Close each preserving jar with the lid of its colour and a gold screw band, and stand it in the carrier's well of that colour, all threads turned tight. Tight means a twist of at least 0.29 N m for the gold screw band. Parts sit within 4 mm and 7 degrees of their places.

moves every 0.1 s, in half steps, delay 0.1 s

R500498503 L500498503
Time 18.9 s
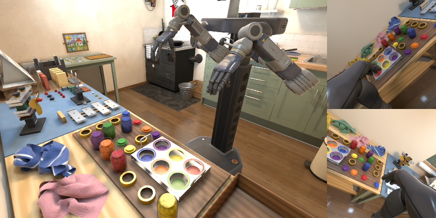C528 R500549478500600500418500443096t515488623i521606624m504606625r487607622l472604602e578547500 L558568416500600499583500556096t515512623i521394624m504394625r487393622l472396602e642562418

R500494503 L500494503
R500480503e500482500 L500480503e500482500
R502464504e500464500 L500462503e500464500
R501452506e498456499 L502450504e498456499
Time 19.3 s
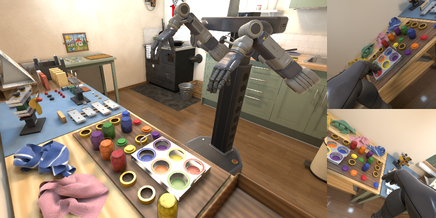C528 R500546478500600500418500443096t515488623i521606624m504606625r487607622l472604602e578545500 L558564416500600500583500556096t515512623i521394624m504394625r487393622l472396602e642560418

R501450506e496454499 L502450504e497456498
R500454503e498458499 L500454503e498458499
R500460503e500462500 L500460503e500460500
R500464503e500464500 L500462503e500464500
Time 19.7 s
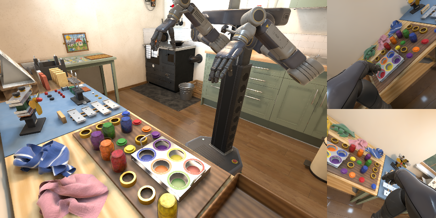C528 R500535478500600500418500443096t515488623i521606624m504606625r487607622l472604602e577535500 L558554416500600500583500556096t515512623i521394624m504394625r487393622l472396602e641550417

R500470503e502470501 L500470503e502470504
Re503482502 L500484503e504482505
hold
hold
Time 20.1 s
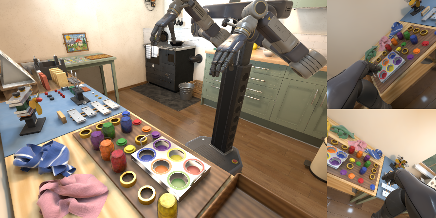C528 R500531478500600500418500443096t515488623i521606624m504606625r487607622l472604602e578529500 L558549416500600500583500556096t515512623i521394624m504394625r487393622l472396602e642543418

hold
hold
hold
B503503500
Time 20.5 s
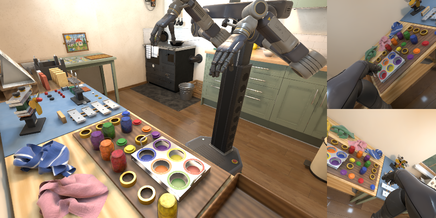C528 R500531478500600500418500443096t515488623i521606624m504606625r487607622l472604602e578529500 L558549416500600500583500556096t515512623i521394624m504394625r487393622l472396602e642543418

B508509500
R500498500 B514517501
B520524501
B526530502
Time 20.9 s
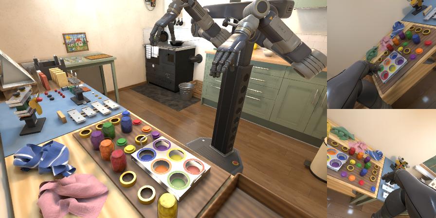C528 R500530470500600500418500443096t515488623i521606624m504606625r487607622l472604602e577529491 L557549408500600499583500556096t515512623i521394624m504394625r487393622l472396602e641543409

B530535502
B534540502
L502498504 B538544502
B540547502
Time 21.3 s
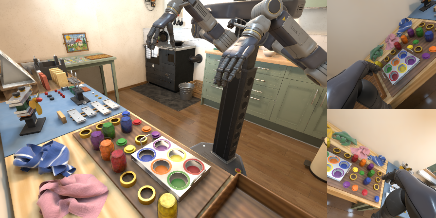C528 R498531449500600500418500443096t515488623i521606624m504606625r487607622l472604602e575529475 L556549388500600500582500557096t515512623i521394624m504394625r487393622l472396602e640543393

B542549502
B544551502
B544552503
B543551503
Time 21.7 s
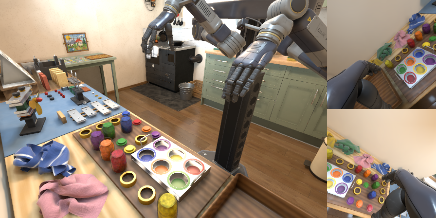C528 R495531415500600500418500442096t515488623i521606624m504606625r487607622l472604602e572529438 L553549354500600500582500557096t515512623i521394624m504394625r487393622l472396602e638543358

B542549502
B540546502
B537543502
B533539502
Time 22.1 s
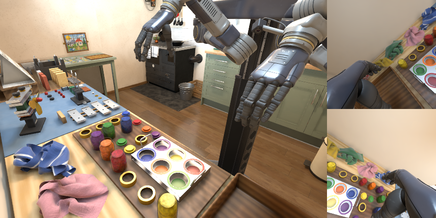C528 R493531387500600500419500442096t515488623i521606624m504606625r487607622l472604602e570529411 L552549326500600500582500558096t515512623i521394624m504394625r487393622l472396602e636543330

B528533502
B523527501
B518521501
B513515501
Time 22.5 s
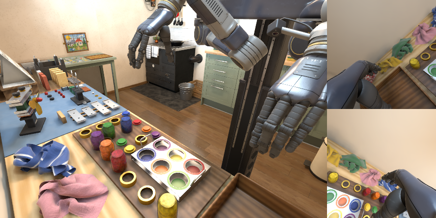C528 R492531370500600501419500441096t515488623i521606624m504606625r487607622l472604602e569529394 L551549310500600500581500558096t515512623i521394624m504394625r487393622l472396602e635543314

B507508501
hold
hold
hold
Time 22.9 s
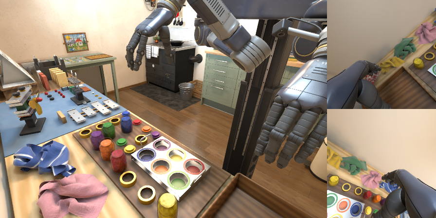C528 R492530368500600500419500441096t515488623i521606624m504606625r487607622l472604602e569529391 L551549307500600500581500558096t515512623i521394624m504394625r487393622l472396602e635543311

hold
hold
hold
Rr500499500 L500498503
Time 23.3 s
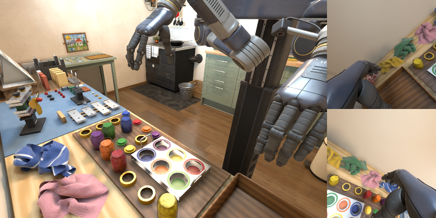C528 R492531367500600500419500441096t515488623i521606624m504606625r487607622l472604602e569529391 L551549307500600500581500558096t515512623i521394624m504394625r487393622l472396602e635543312

Ri501500500m501500500r500480501l501492504
Ri502500500m502500500r501448487l503463506
Rr502437457l507439486
Ri502500500r502456447l507444457
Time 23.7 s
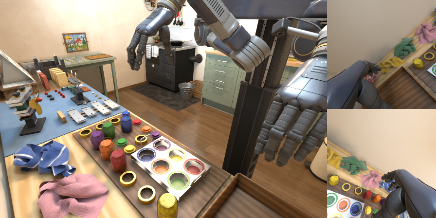C528 R492530368500600500419500441096t515488623i522605624m505606625r488570618l473582609e569529391 L551549307500600500581500558096t515512623i521394624m504394625r487393622l472396602e635543311

Rr502484459l505472452
Rr501498485l501496470
Rr500500498l500501493
Rr500500498l500500498
